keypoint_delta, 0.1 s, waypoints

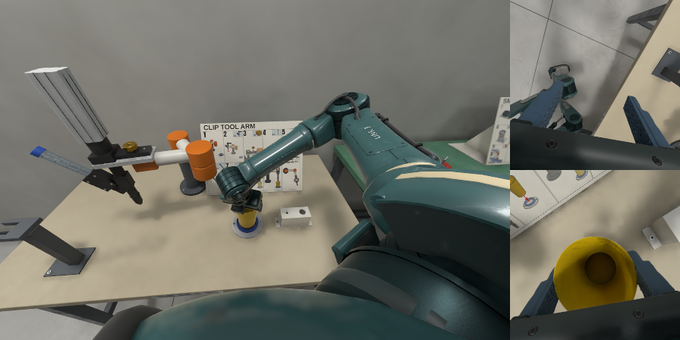R -27 466 358, 12 91 40, 96 -1 -28, 80. L -494 274 -31, 0 100 1, -25 -1 97, 78. Base. Head -34 41. Camera 570, 0 65 76, 100 0 0

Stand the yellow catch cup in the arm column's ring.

R500504500505500498496500501 B500500500 E505500
